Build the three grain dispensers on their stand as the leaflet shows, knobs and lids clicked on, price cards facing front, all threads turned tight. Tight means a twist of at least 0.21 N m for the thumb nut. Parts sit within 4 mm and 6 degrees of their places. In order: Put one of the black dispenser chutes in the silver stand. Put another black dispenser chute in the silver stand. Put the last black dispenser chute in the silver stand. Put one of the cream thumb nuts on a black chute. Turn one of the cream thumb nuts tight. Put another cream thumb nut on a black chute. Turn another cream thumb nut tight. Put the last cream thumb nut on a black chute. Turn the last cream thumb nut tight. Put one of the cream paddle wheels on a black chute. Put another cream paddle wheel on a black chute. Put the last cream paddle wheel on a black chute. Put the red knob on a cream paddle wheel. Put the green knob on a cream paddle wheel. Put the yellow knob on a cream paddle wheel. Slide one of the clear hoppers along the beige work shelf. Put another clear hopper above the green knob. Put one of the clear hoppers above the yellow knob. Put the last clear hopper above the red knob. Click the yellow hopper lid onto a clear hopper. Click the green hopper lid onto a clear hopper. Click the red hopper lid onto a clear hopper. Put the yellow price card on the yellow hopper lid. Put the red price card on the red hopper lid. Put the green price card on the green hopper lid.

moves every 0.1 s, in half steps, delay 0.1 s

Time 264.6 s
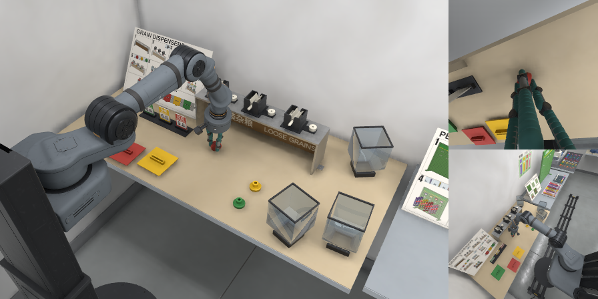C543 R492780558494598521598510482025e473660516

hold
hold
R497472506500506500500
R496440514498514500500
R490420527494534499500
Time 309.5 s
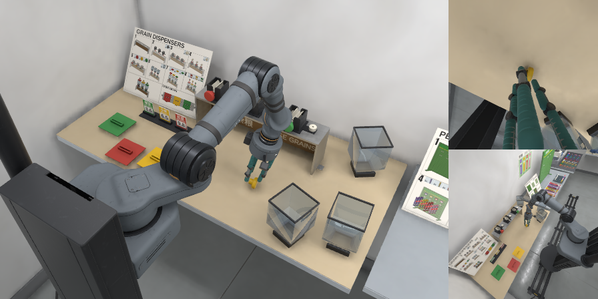C543 R526771508480598509579510561040e522647479

R510544503500502500500
R504538501
R500522500
hold
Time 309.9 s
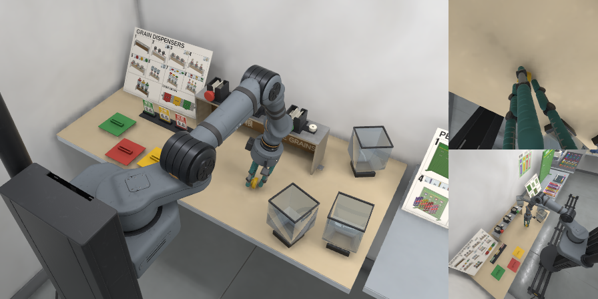C543 R527779508480598509580511559040e523655480

hold
R500500500502500500460
hold
hold
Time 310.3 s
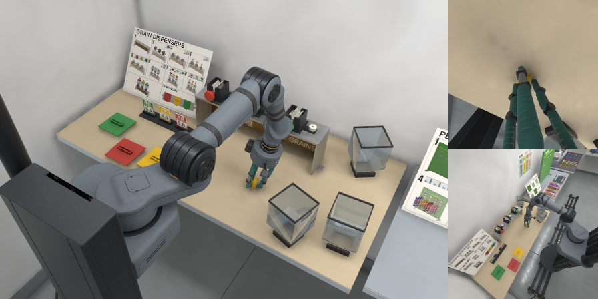C543 R527780508480598509580510560039e523656480

hold
hold
hold
hold
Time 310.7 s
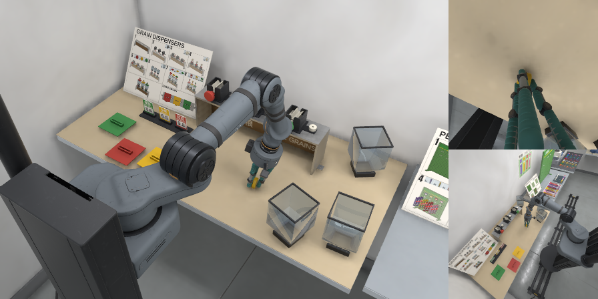C543 R527780508480598510580510560026e524656480

hold
hold
hold
R499474506498506500500
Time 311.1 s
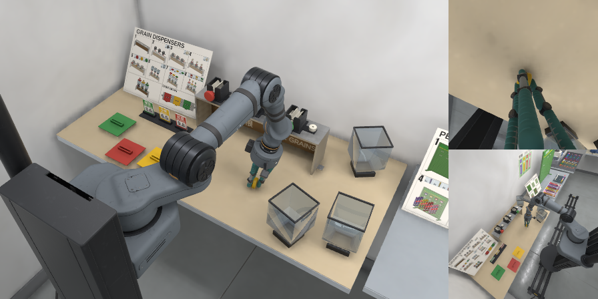C543 R527780508480598510580510559025e524656480

R498450516498514500500
R493444531498532498500
R491452547498550498500
R489454561496560497500
